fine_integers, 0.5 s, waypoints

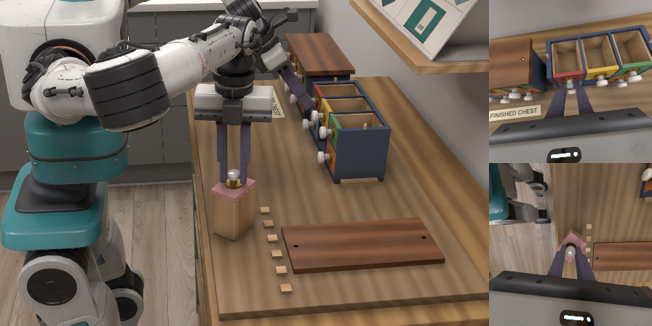R 331 -245 140, 0 0 -100, 99 -17 0, 24. L 537 93 121, 58 0 -82, 1 -100 0, 24. Base. Camera 225 -1179 724, 11 85 -51, 99 -12 2
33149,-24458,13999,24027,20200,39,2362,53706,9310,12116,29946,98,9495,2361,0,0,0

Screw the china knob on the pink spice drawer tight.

33190,-24669,13948,24305,19897,8,0,53944,9244,12116,29891,142,9408,0,-4,-3,-6
